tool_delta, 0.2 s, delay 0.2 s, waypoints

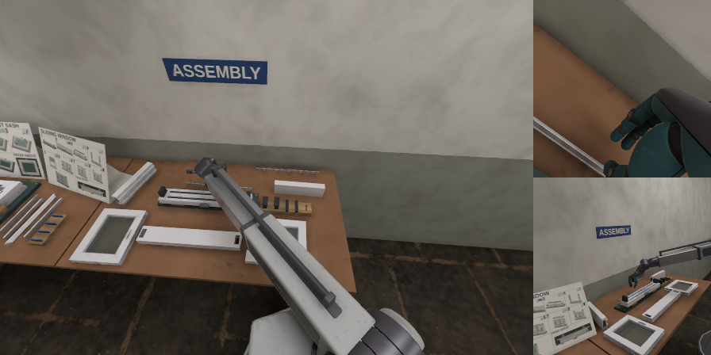R -253 802 714, -2 100 2, 10 -2 99, 21, tips 15 30 122, 24 65 123, 6 65 123, -8 31 79, -18 32 71. Base. Head 5 48. Camera 873, 0 74 67, 100 0 0

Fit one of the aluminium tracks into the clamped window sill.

R498503524500499500499t500500500i500500499m500500499r499500499l500500500 B500500500
